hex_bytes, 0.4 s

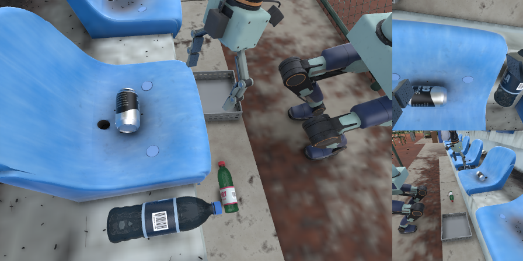R 41 378 306, -22 96 -18, 54 -3 -84, 136. Camera 1049, 3 89 45, 100 -3 0

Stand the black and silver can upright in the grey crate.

66140E94C7395E05610AF
